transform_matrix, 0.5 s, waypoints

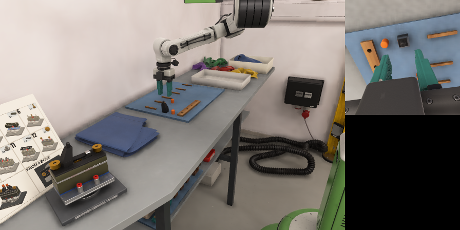R 740 -90 967, 0 0 -100, 100 2 0, 41. Base. Camera 99 901 1397, 47 -77 -42, -86 -51 -3
matrix: -0.018 1.000 -0.001 0.740 1.000 0.018 0.003 -0.090 0.003 -0.001 -1.000 0.967; gripper: 0.041
base: 0.000 0.000 0.000

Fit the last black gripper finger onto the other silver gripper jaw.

matrix: -0.033 0.999 -0.001 0.744 0.999 0.033 0.003 -0.091 0.003 -0.001 -1.000 0.877
